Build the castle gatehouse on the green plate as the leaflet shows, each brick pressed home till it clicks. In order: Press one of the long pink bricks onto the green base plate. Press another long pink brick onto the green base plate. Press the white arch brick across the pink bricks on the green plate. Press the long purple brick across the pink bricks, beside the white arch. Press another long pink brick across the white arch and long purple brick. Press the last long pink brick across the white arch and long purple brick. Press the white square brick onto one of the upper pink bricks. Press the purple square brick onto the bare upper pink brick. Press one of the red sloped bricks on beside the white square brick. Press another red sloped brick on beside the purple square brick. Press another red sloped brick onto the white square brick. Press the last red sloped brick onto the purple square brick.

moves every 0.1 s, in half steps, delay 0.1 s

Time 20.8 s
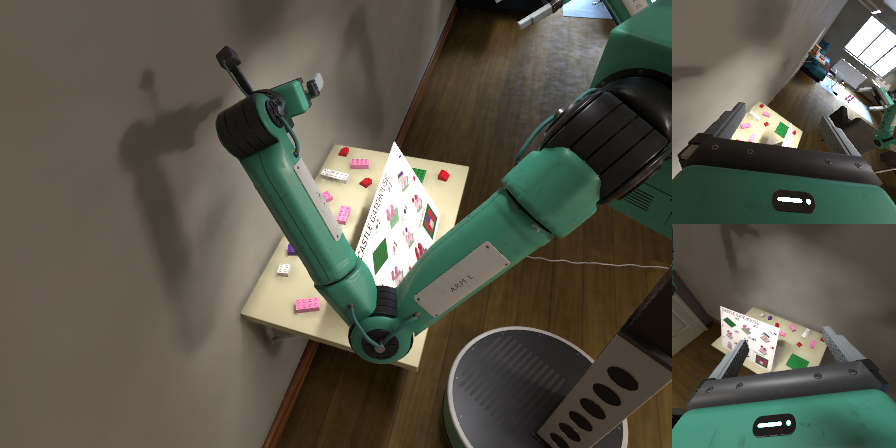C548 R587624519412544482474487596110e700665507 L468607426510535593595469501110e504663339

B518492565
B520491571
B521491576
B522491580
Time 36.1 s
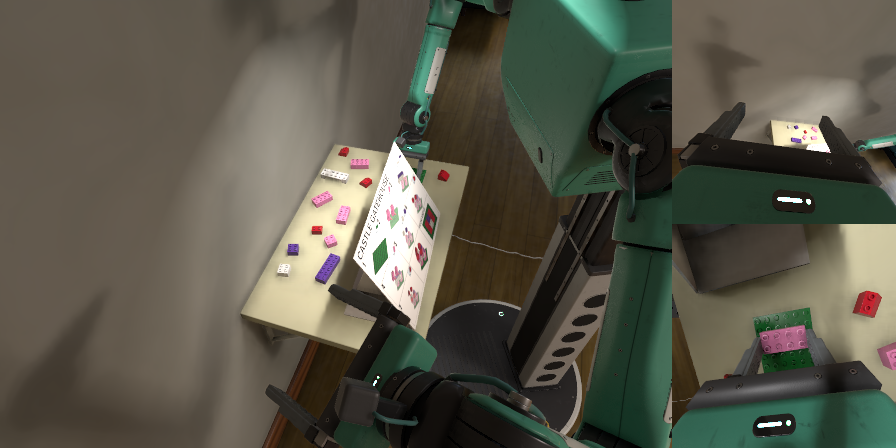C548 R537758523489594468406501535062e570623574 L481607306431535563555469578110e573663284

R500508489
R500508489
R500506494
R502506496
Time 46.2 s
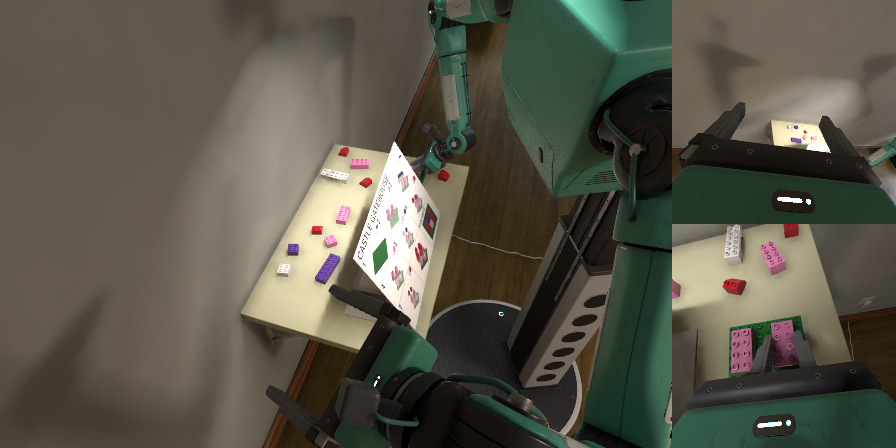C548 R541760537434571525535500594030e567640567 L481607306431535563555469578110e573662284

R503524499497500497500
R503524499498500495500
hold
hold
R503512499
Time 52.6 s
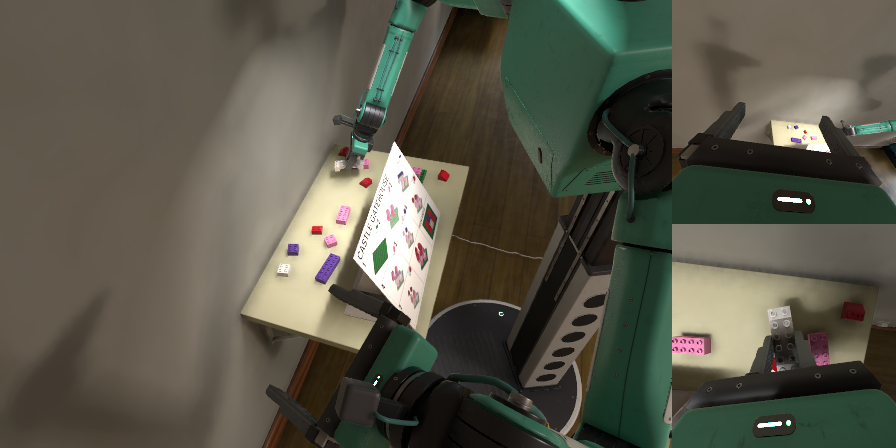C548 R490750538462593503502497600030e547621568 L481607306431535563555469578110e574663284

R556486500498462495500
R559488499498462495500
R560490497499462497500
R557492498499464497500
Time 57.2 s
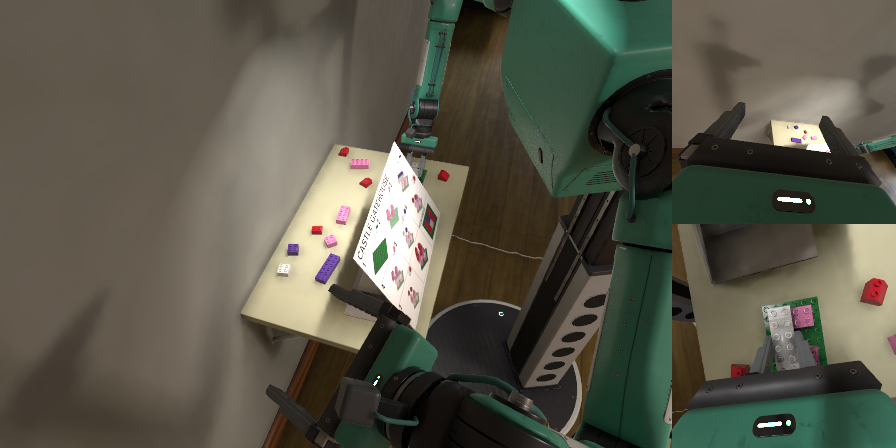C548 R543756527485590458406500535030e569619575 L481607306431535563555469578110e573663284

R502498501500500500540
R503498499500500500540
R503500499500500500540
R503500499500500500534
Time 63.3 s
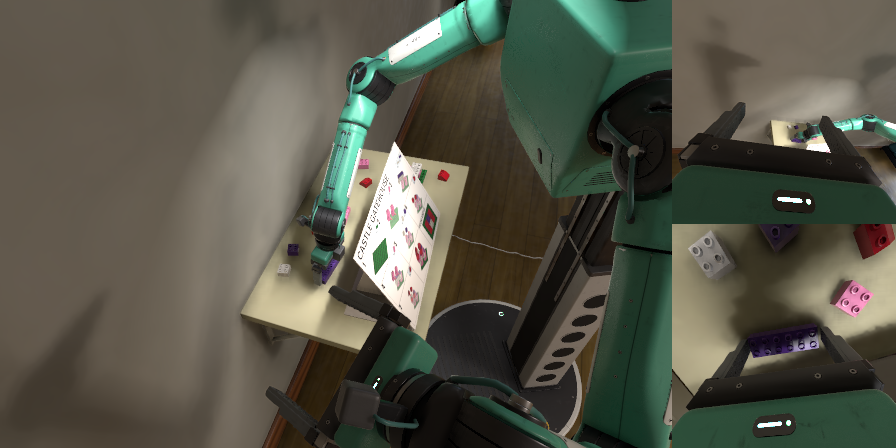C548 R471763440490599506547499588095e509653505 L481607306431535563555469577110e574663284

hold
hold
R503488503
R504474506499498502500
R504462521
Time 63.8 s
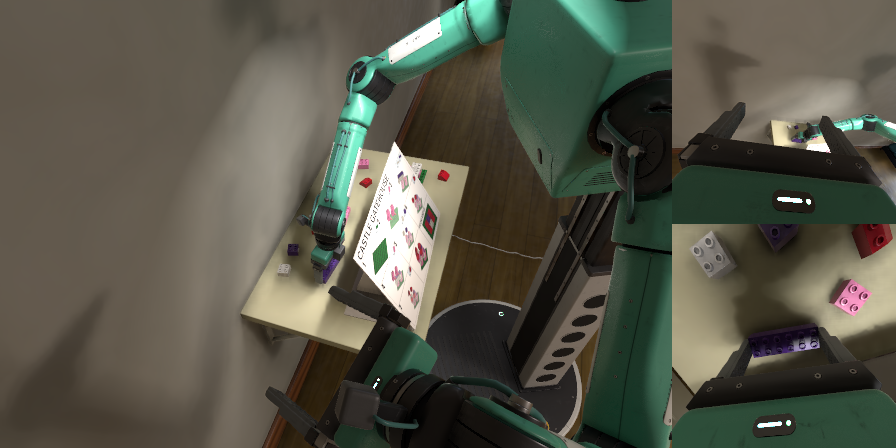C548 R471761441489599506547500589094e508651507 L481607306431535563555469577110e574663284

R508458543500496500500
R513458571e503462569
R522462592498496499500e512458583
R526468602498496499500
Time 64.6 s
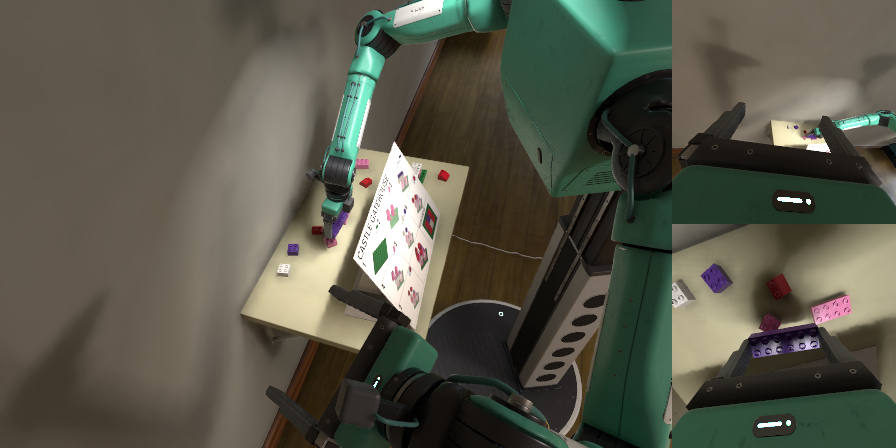C548 R479748473489599505542500591094e516638536 L481607306431535563555469577110e574663284

R543486605
R548488603500498500500
R550488602500498500500
R556490600501498498500e556460558
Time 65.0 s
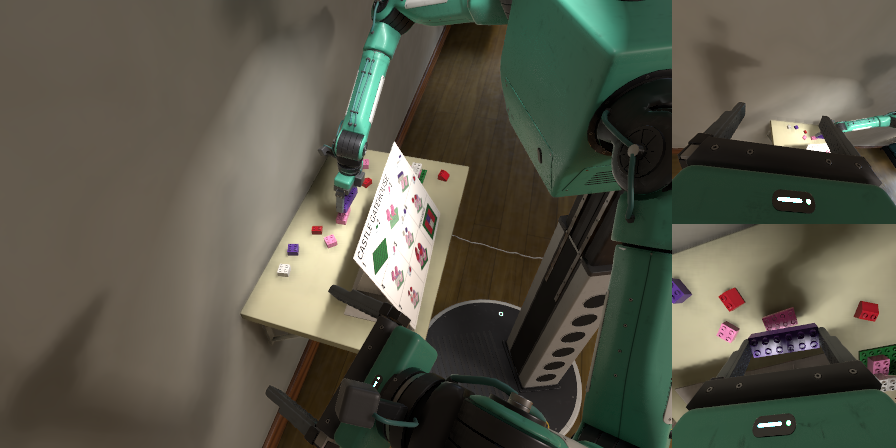C548 R488746495489599504540501592094e528631552 L481607306431535563555469577110e574663284

R559490597501498498500
R563492592500496500500
R571494589
R579496581500498500500
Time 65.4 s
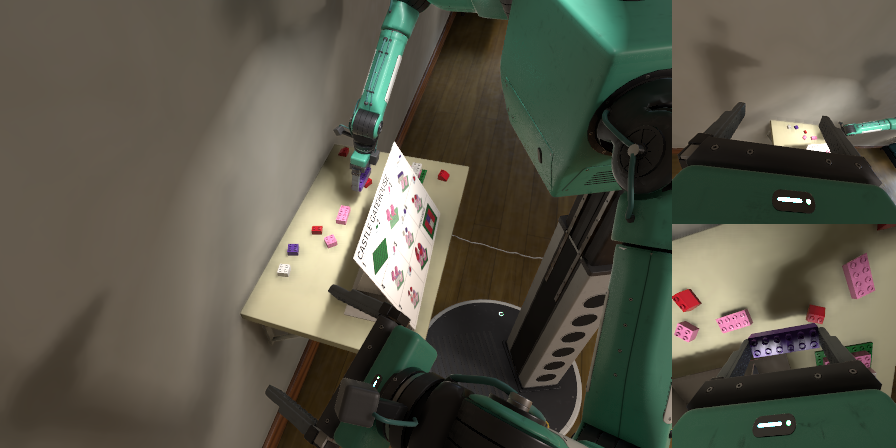C548 R501744515489599504538500593094e541622564 L481607306431535563555469577110e574663284

R585498575
R593502563501498498500
R597508548
R593518526502496501500
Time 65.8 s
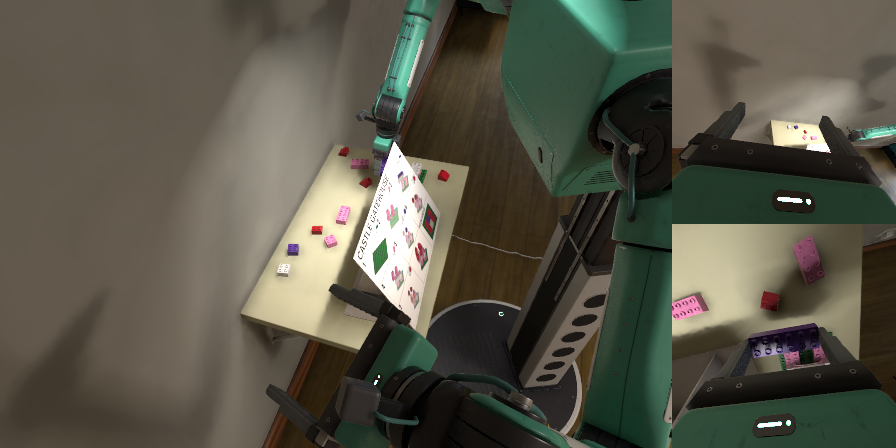C548 R519744530490599504537500593094e556616573 L481607306431535563555469578110e574663284

R583526509
R555534497500498500500
R528540495
R510532498
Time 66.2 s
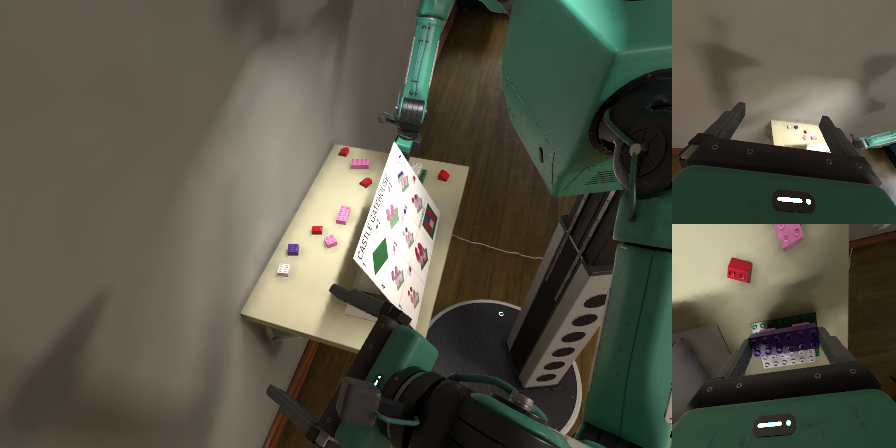C548 R533750531489599504535500594094e562616574 L481607306431535563555469578110e574663284

R503518499
hold
hold
hold
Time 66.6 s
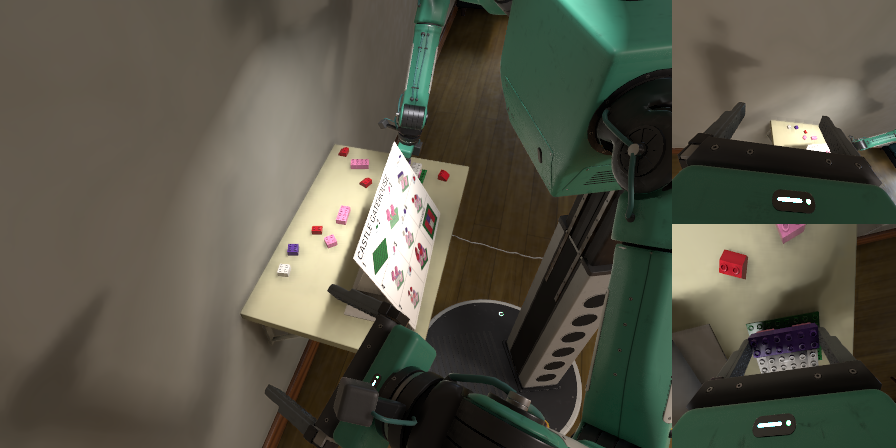C548 R534754531489599504535500594094e560620573 L481607306431535563555469578110e573663284

hold
hold
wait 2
R501500498
hold
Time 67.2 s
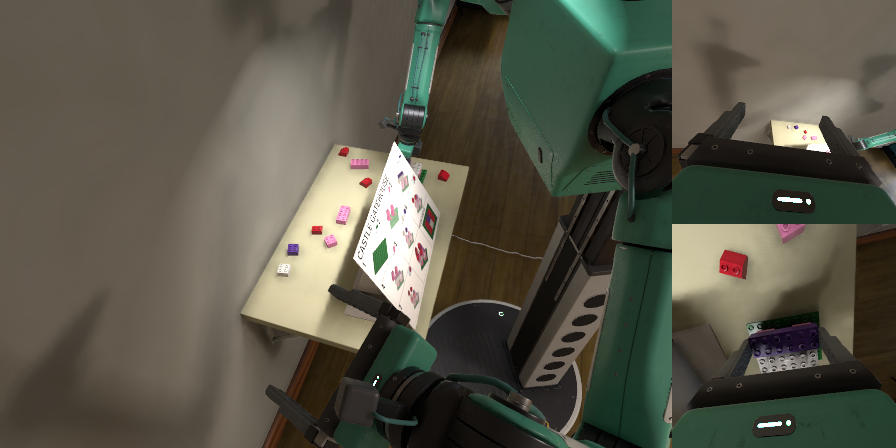C548 R534754531489599504535500594094e560620573 L481607306431535563555469578110e574663284

hold
R503498499
hold
R505500498
R510504498
R510508496
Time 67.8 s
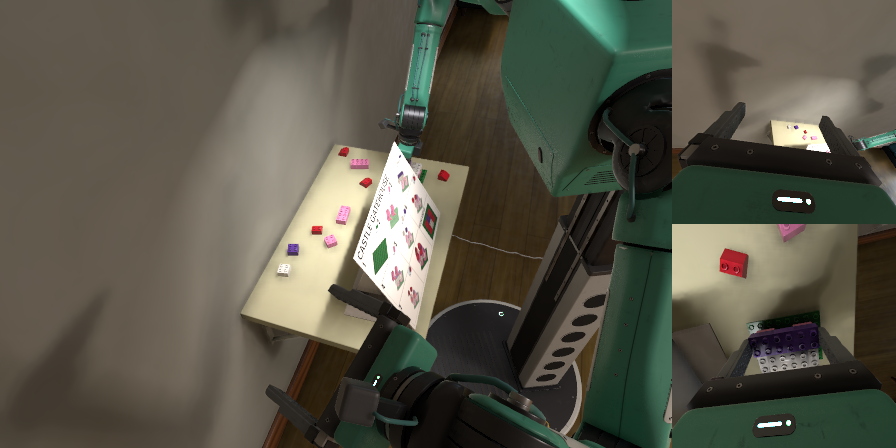C548 R534754531489599504535500594094e560620573 L481607306431535563555469578110e574663284

R508508497
R504506500
R503502503
R504500502
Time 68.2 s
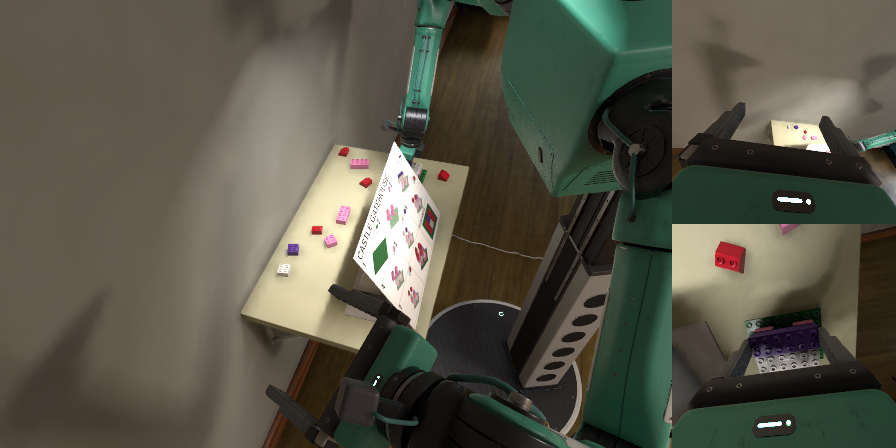C548 R535756530489599504535500594094e560621572 L481607306431535563555469578110e574663284

R502500496
R502500494
R503500497
R506506502
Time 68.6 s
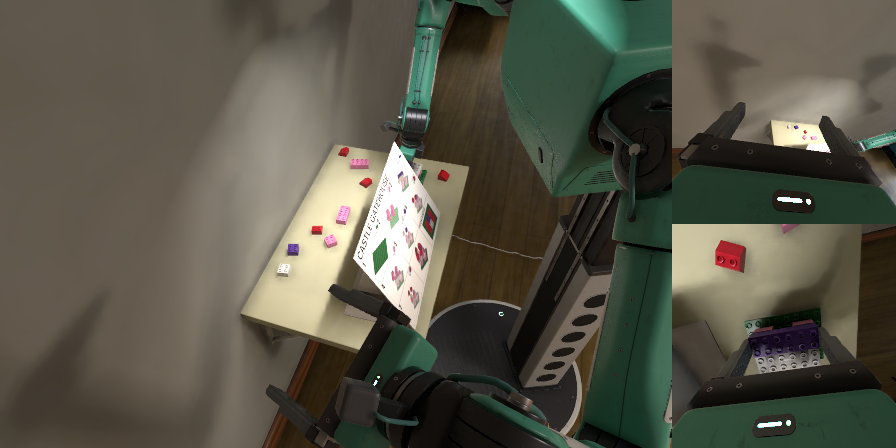C548 R535756530489599505535499594094e559622572 L481607306431535563555469578110e574663284

R504516502e486512492
R504522502
R504524502
R504522502
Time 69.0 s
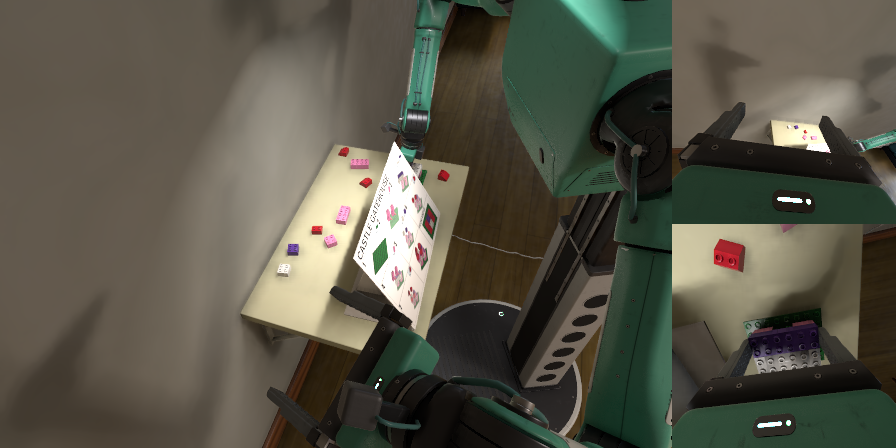C548 R535757530489599505535499594095e558622572 L481607306431535563555469577110e574663284

R504522502
R504516502
R504504502
R501498503
hold
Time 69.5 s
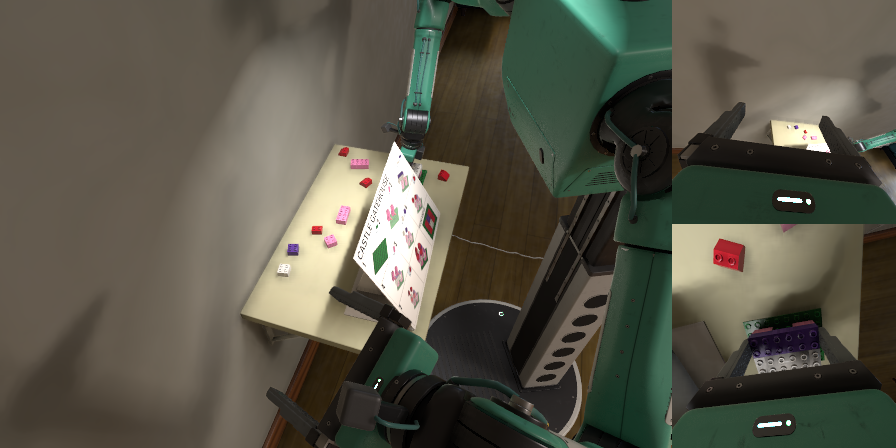C548 R535757530489599505535499594094e558622572 L481608306431535563555469577110e573663284

hold
hold
hold
R503498499500500500511
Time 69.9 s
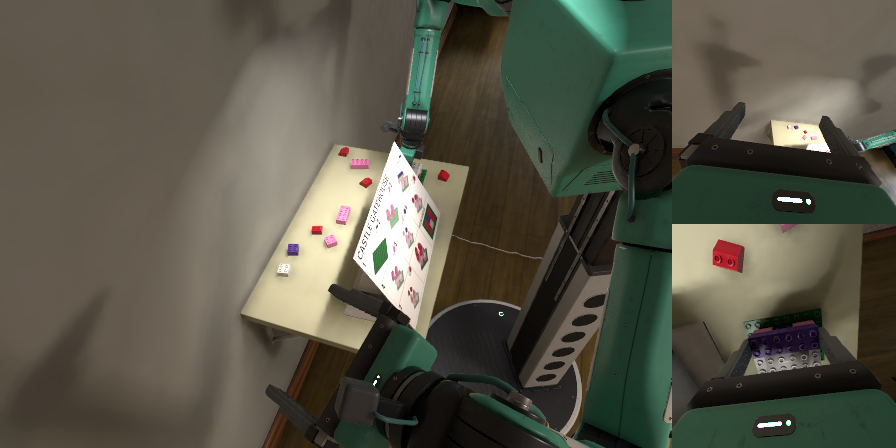C548 R535757530489599504535500594094e558622572 L481607306431535563555469578110e573663284

hold
hold
hold
R502492501
R502478501
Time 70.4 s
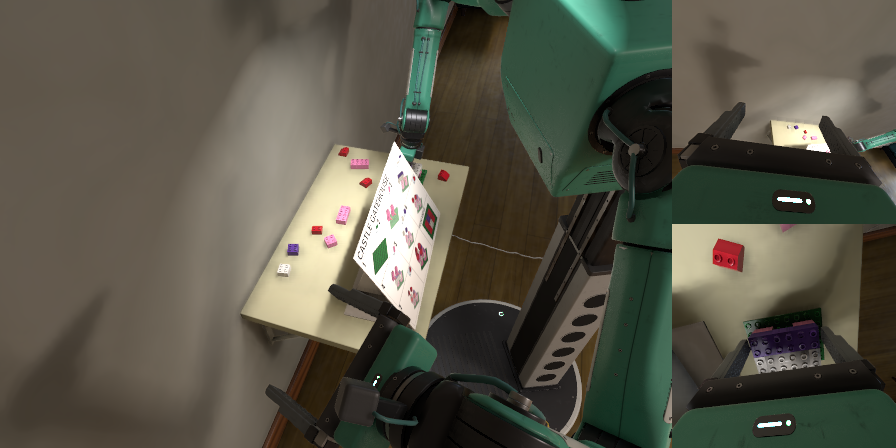C548 R535757530489599504535500594105e558622572 L481607306431535563555469578110e573663284

R500464500500496500500
R496458498498490504500
R486460496496480505500
R471464492494470508500
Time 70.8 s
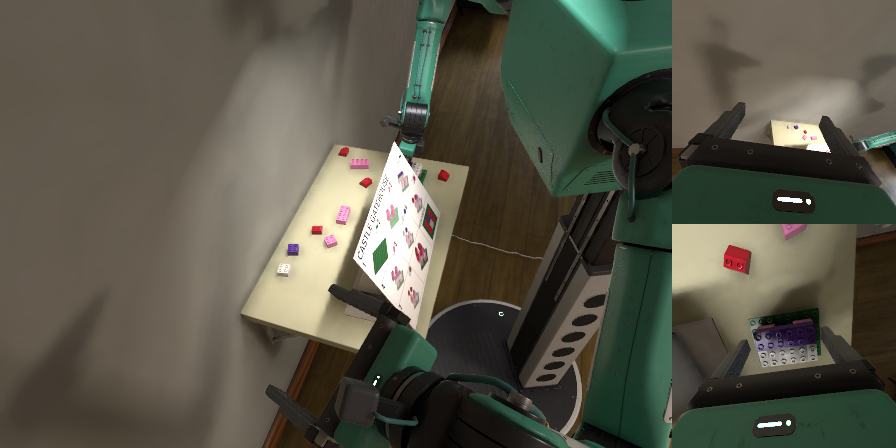C548 R535751530488599504532500595105e561617574 L481607306431535563555469578110e574663284

R458470487493464510500
R452478484493462510500
R449484483492462509500
R449488481493464512500
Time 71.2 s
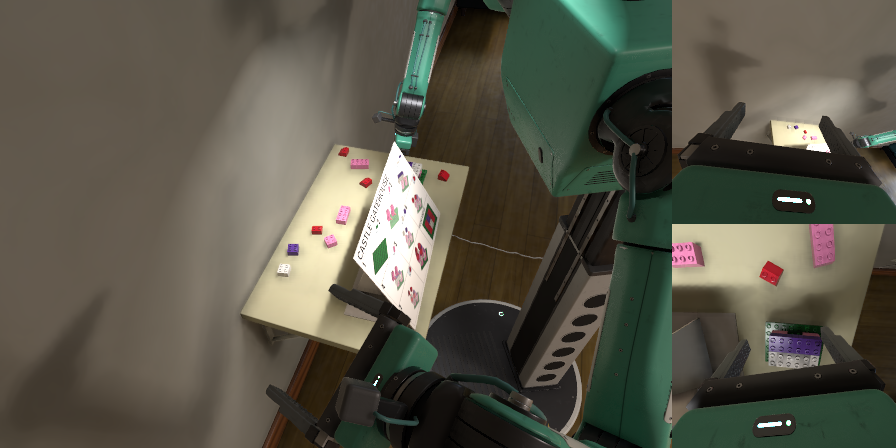C548 R527745528482598496508506600105e563613575 L481607306431535563555469578110e574663284

R450490479493464512500
R453494478493464512500
R452496475493464512500
R453498472495464513500
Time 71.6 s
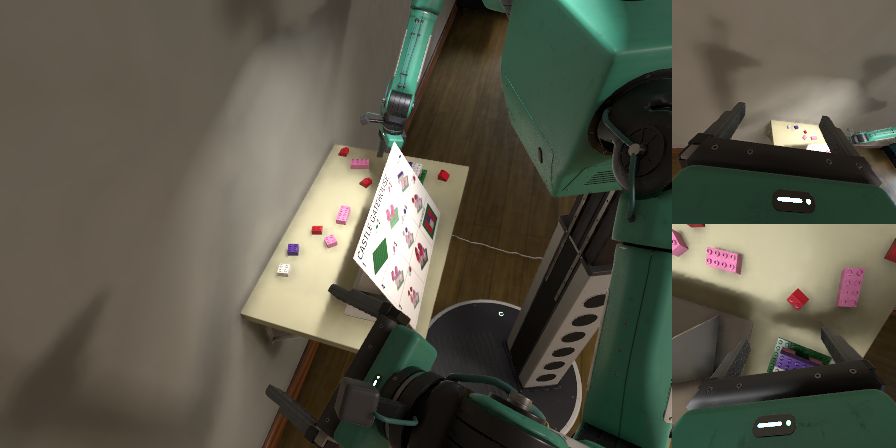C548 R516743524477596485481511598105e559613574 L481607306431535563555469578110e573663284

R453498472494464515500
R456500471494464515500
R457500469492464514500
R458502467492464514500
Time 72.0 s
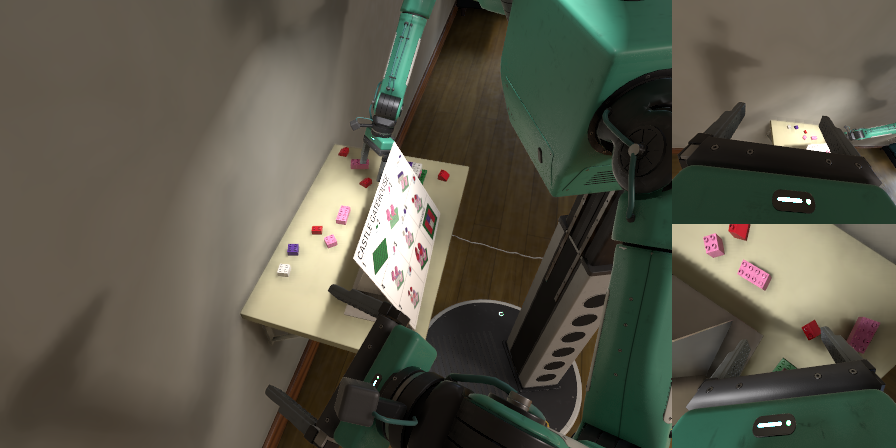C548 R506743518473593474455512588105e552613572 L481607306431535563555469578110e574663284

R458502467491464516500
R461504464491466516500
R462504462491466516500
R464506461491466516500
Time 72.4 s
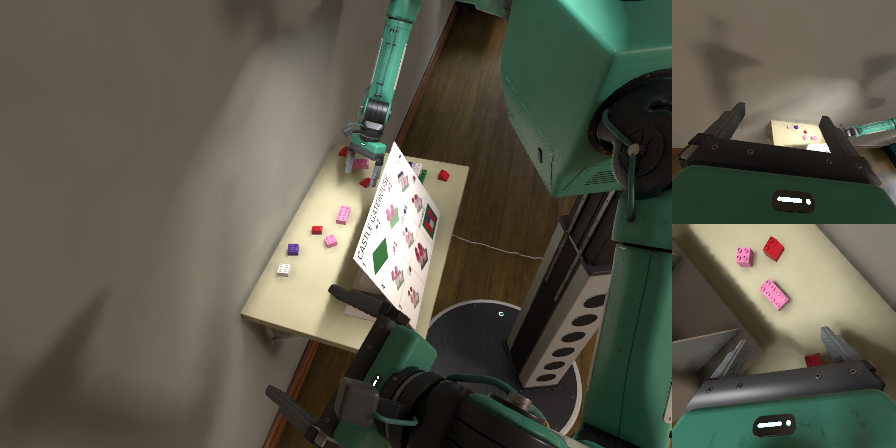C548 R497744511472588461432511573105e542614567 L481607306431535563555469578110e574663284

R464508461491466516500
R467510460489466515500e470526474
R470512459489466515500
R475516457489468515500
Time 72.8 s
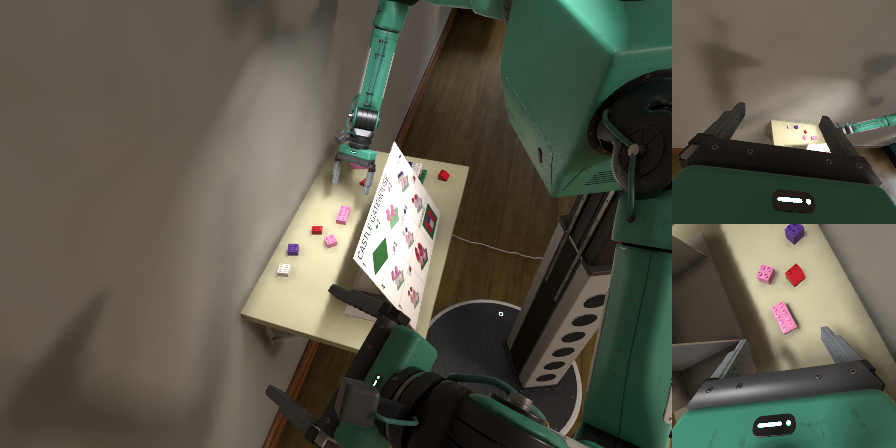C548 R488745502474581448415507553105e533618561 L481607306431535563555469578110e574663284

R479516458487470514500e485544474
R485520468489474511500e492546477
R491520479492482508500
R497516488495490507500
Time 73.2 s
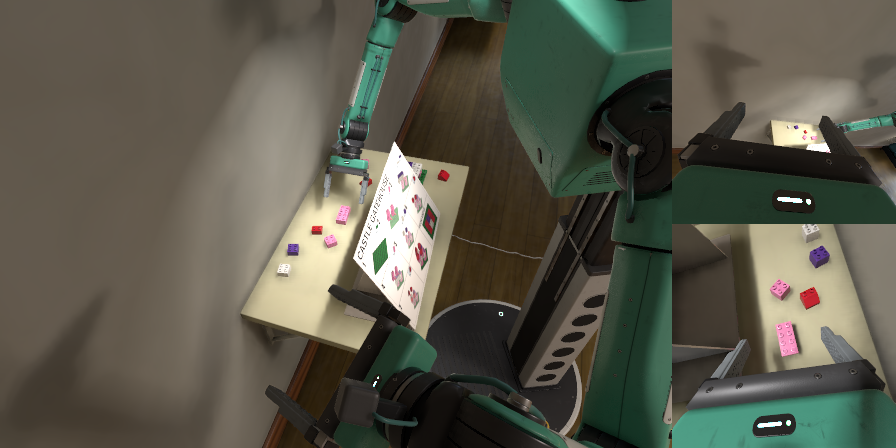C548 R484750494480574436405502532105e530626556 L481607306431535563555469578110e574663284

R502510496498494504500
R503504499
hold
hold
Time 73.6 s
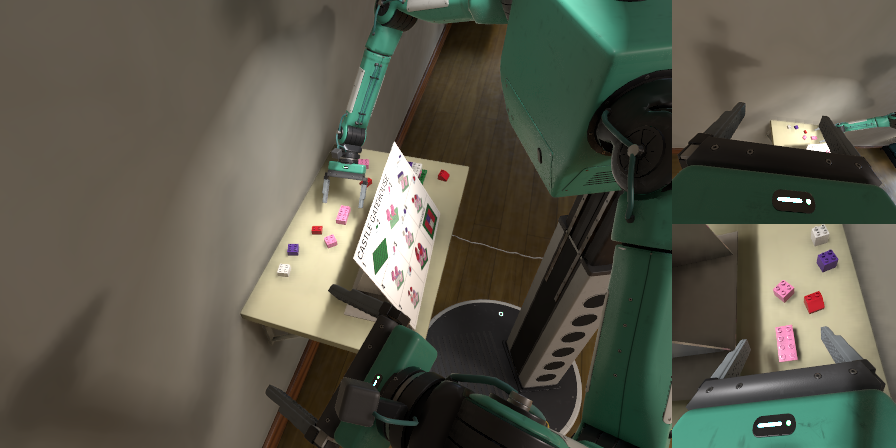C548 R483752492482572434404500527105e530630554 L481607306431535563555469578110e574663284

hold
R500512496500500500460
R499526491500500500460
R499536491500500500460
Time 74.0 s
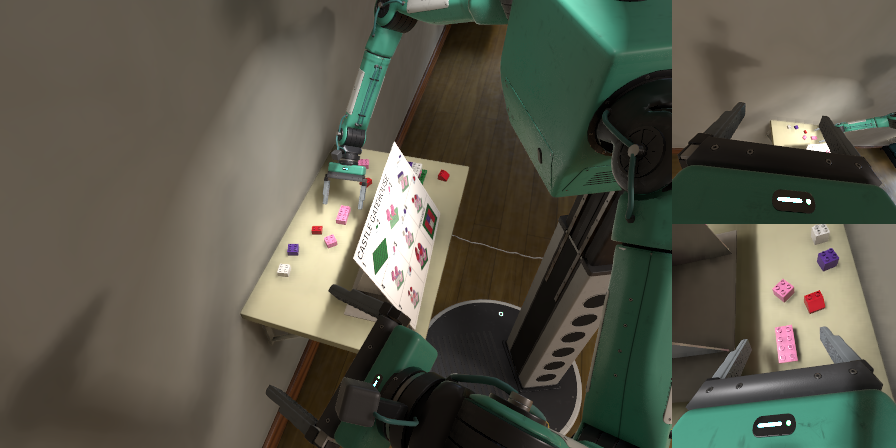C548 R483754491482572434404500527091e529631554 L481607306431535563555469578110e574663284

R500536496500500500465
R502530496
R503520499
R500508500
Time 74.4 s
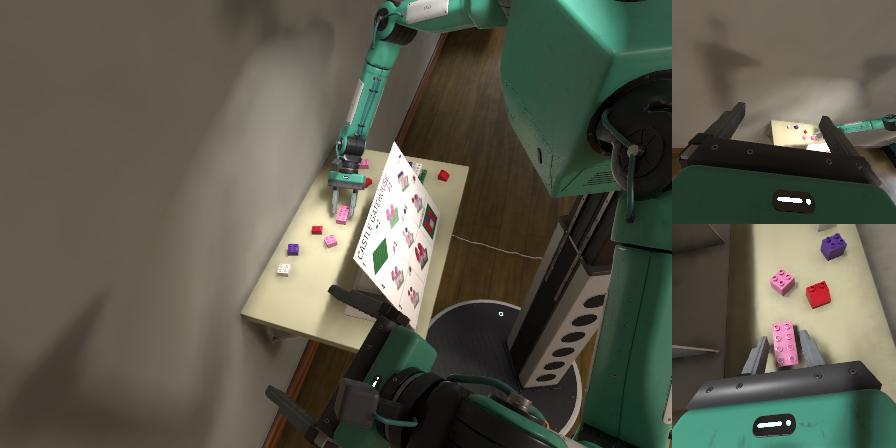C548 R483761490482572433404500527046e529637550 L481607306431535563555469578110e574663284

R502502501
hold
hold
R502498501500502500474
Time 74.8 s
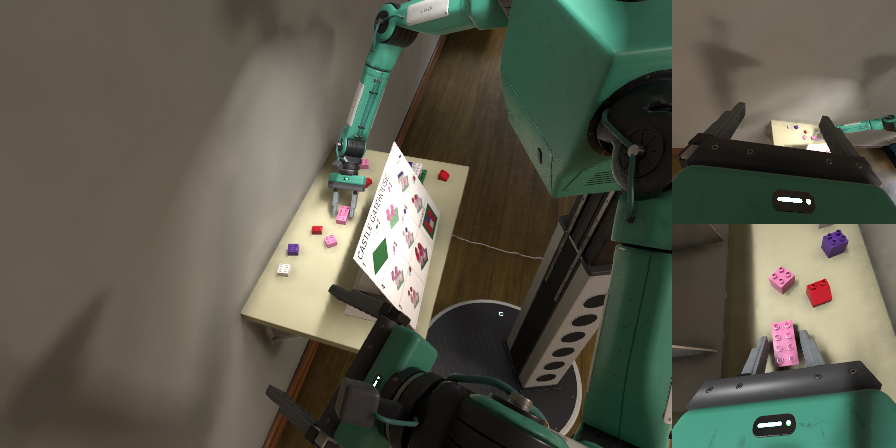C548 R483762490482572433404500527046e529639549 L481607306431535563555469578110e574663284

hold
R502498501
hold
R500496500
R500488500
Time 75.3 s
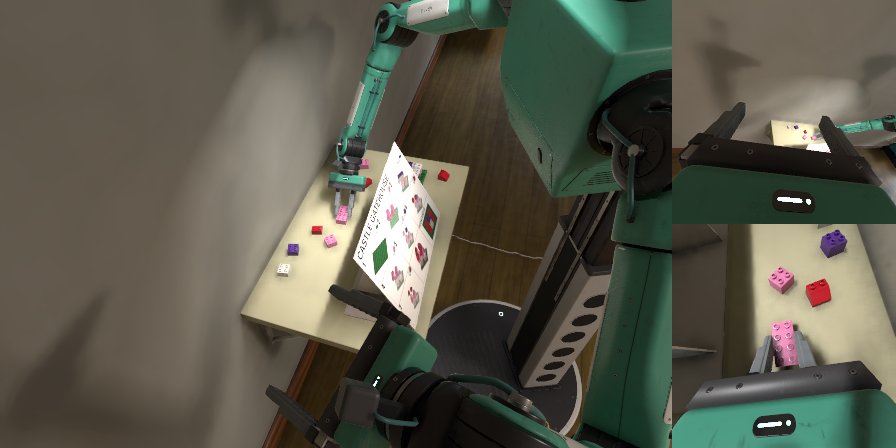C548 R483762490481572434404500527030e529639549 L481607306431535563555469578110e574663284

R502478501500502500500
R501468503500510500500
R499458502500520500500
R497438503500528500500
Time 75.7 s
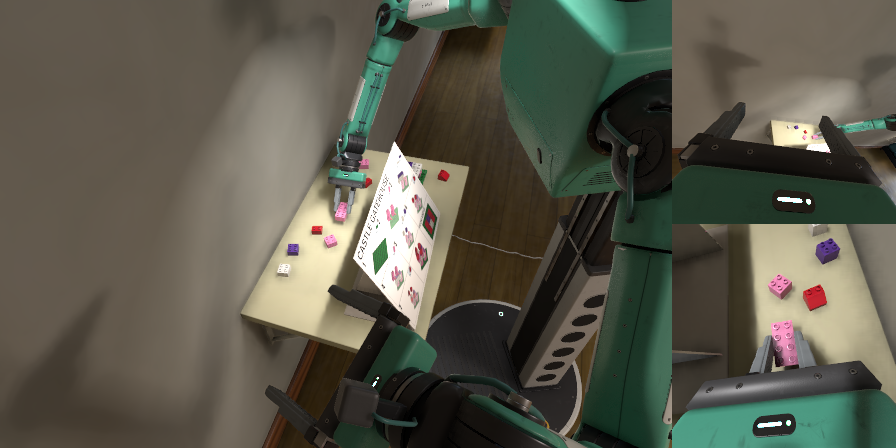C548 R482757491478573435405500532030e530636552 L481607306431535563555469578110e574663284

R497418503500534500500
R498402506500536500500
R498396506500536500500
R498392510500536500500
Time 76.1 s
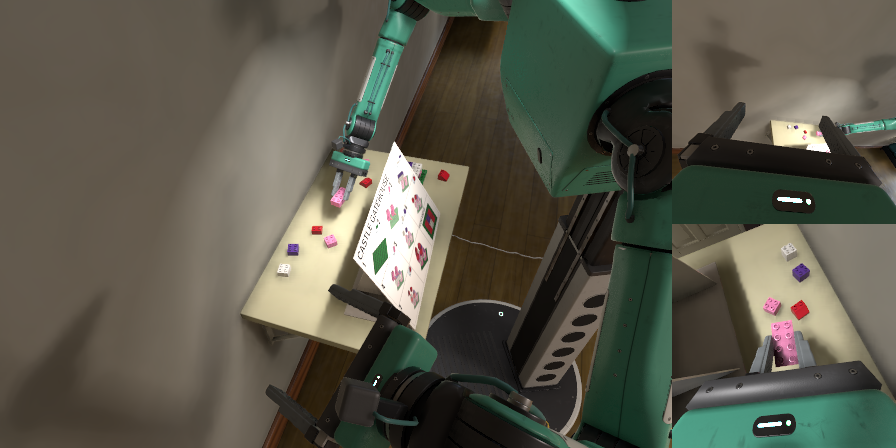C548 R481740491463573443416500554030e540627562 L481607306431535563555469577110e574663284

R502390516500536500500
R509392525500536500500e578458542
R518398536500534500500e582460537
R532414553500532500500e582452532
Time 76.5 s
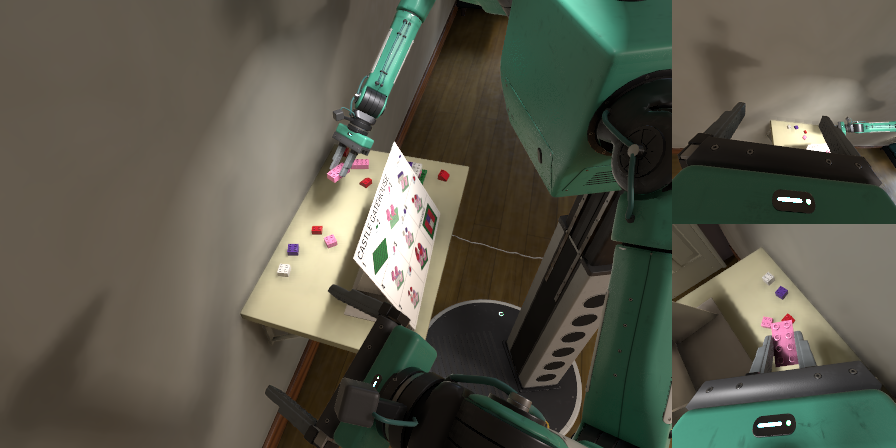C548 R482717496450574455433500575030e555617572 L481607306431535563555469577110e574663284

R545434569500532500500
R558462579499532502500
R569486583499532502500
R576506582500532500500
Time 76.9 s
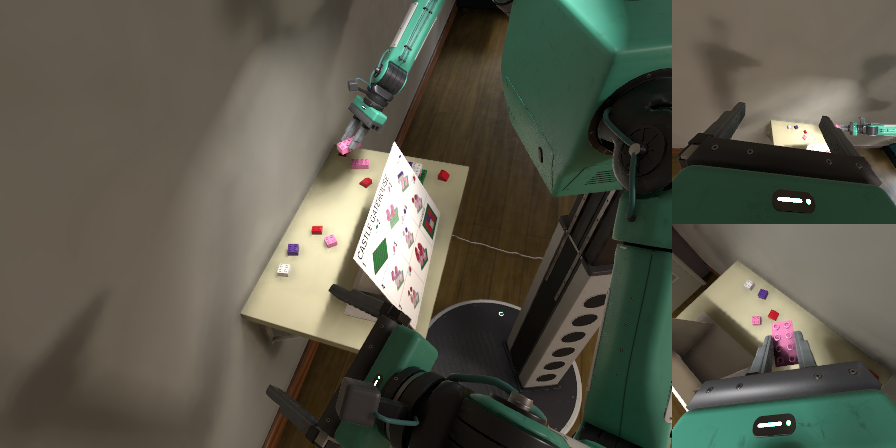C548 R492706510440574468453500588030e572605578 L481607306431535563555469578110e574663284

R580520577500534500500
R583530572500536500500
R585536566499536502500
R586546558499534502500
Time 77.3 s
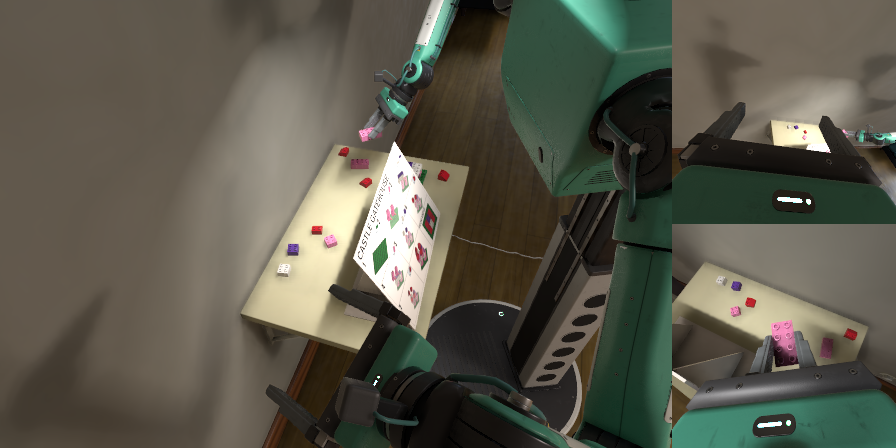C548 R508710526434574484476500597030e580596580 L481607306431535563555469578110e574662284

R587552550500534500500
R587560541500534500500
R584564531500534500500
R580570516500534500500
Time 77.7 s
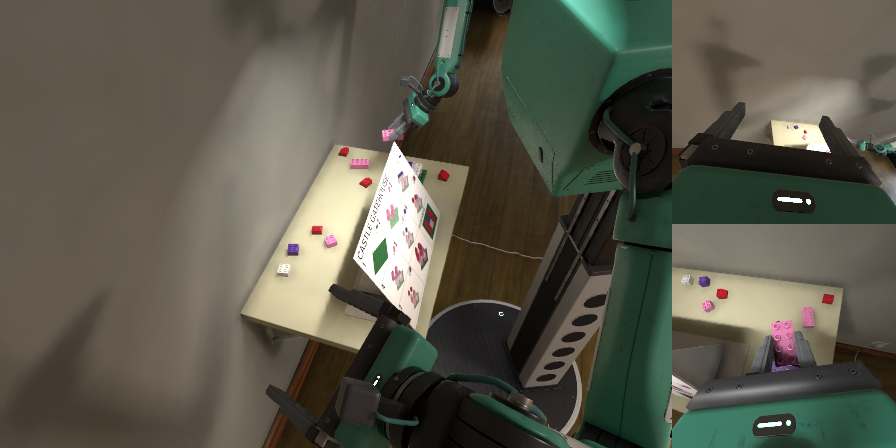C548 R526722536432573500500500600030e579599579 L481607306431535563555469578110e574662284

R574574505502534501500
R561576493502532501500e473594482
R548576490500528500500e473592478
R528564490500524500500
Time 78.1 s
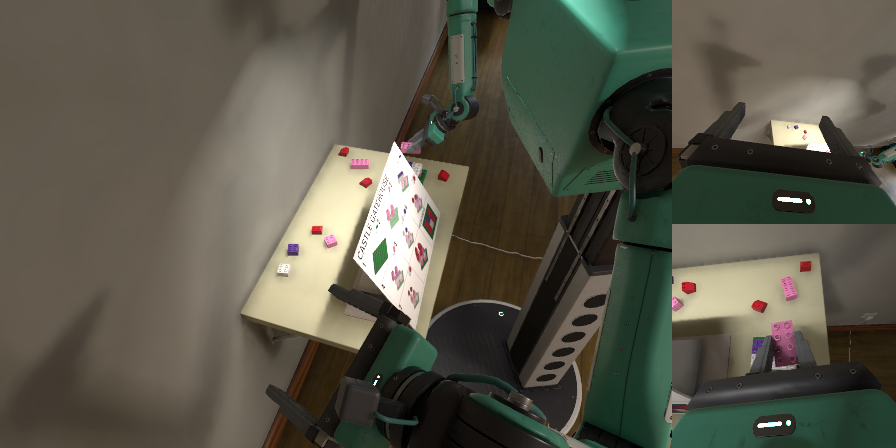C548 R540737537433572516523500597030e575616577 L481607306431535563555469578110e573662284

R518552493500518500500
R508532497500512500500
R504516500
R502506501
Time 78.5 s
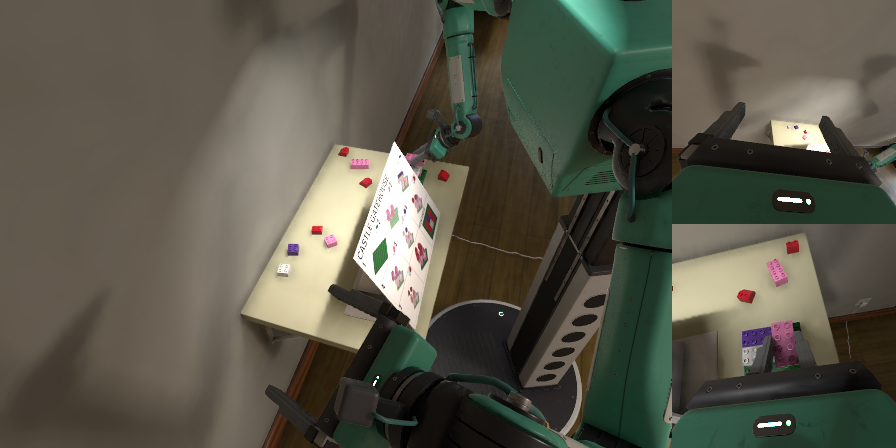C548 R543747536435572524535500594030e572629573 L481607306431535563555469578110e573663284

hold
hold
hold
R495504502
R487510505
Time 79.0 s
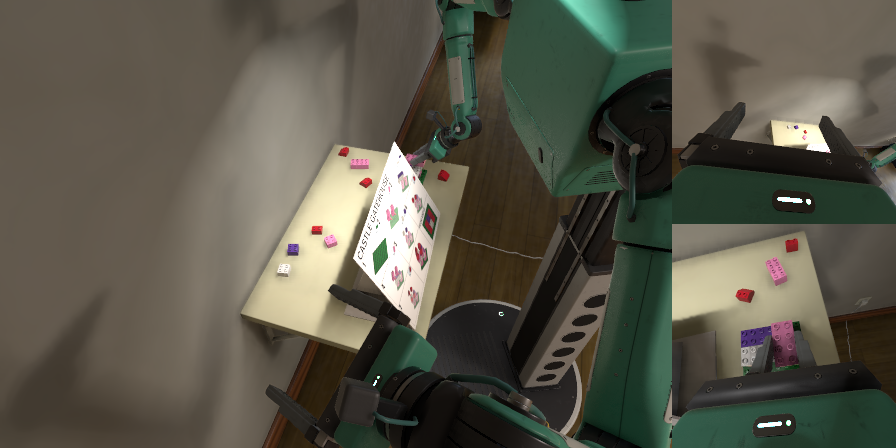C548 R543748536435572524534500594030e572630573 L481607306431535563555469578110e573663284

R488512503500502500500
R496510500
R499504497
hold
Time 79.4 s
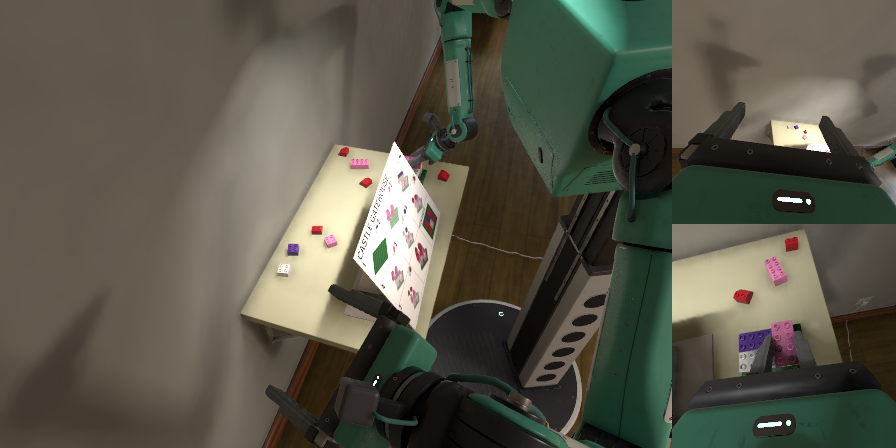C548 R541750536436573524535500594030e571631572 L481607306431535563555469578110e573663284

R501502503
R502502505
R500502504
R497504503
